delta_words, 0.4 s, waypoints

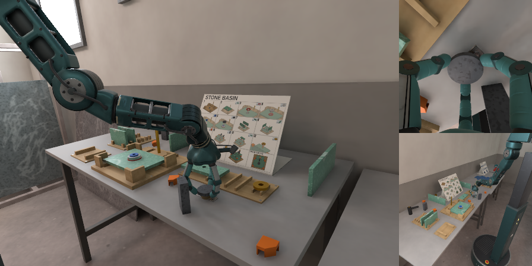R -4 354 647, 0 100 0, -45 0 -89, 50, tips 0 -33 152, 29 17 152, -29 17 152. Base. Camera 383, -2 26 96, 100 7 0

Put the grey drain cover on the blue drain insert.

R left 6 up 24 away 5 ccw 1 close 15t500508498i490495497m510493497 B500500500
